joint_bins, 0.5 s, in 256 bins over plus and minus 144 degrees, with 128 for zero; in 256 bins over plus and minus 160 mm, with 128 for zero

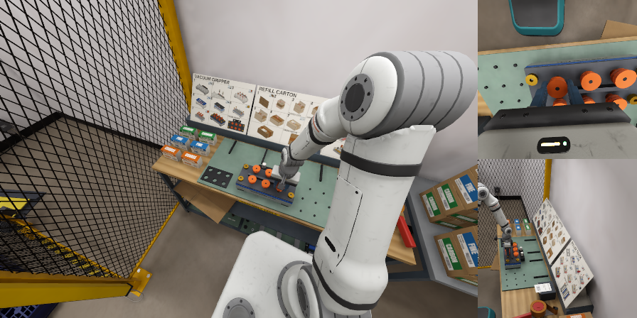R joints -28 26 133 0 22 22, 397 175 911, 0 0 -100, -10 100 0, 37. Torso joints 549. Base. Camera -10 184 1574, 55 28 -79, 46 -89 0

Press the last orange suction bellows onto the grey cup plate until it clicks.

128 131 128 128 125 128 63 128 128 128 128
